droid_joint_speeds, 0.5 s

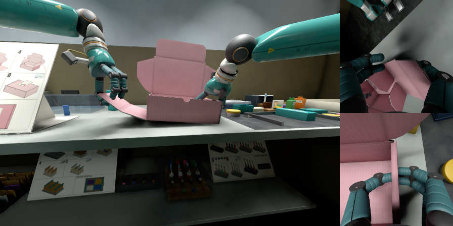R joints 102 67 -68 106 -123 64 -24, 654 -151 34, 61 15 -78, 12 -99 -10, 4, tips 0 -12 129, 12 10 130, -12 10 130. L joints 109 71 -65 95 -64 89 106, 505 163 78, -21 -30 -93, 53 76 -37, 46, tips 0 33 130, 12 -31 130, -12 -31 131. Torso joints 339. Base. Head 0 12. Camera 182 0 114, 98 0 -20, 0 -100 0

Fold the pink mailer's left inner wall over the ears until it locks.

[0.07, -0.08, -0.06, -0.01, -0.09, 0.18, 0.00, 1.00, 0.000, 0.000, 0.000, 0.000, 0.000, 0.000, 0.000, 0.000, 0.000, 0.39, -0.48, -0.05, -0.05, -0.30, 0.31, -0.27, 0.64, 0.000, 0.000, 0.000, 0.000, 0.000, 0.000, 0.000, 0.000, 0.000, 0.000, 0.000, 0.000, 0.000, 0.00, 0.00]
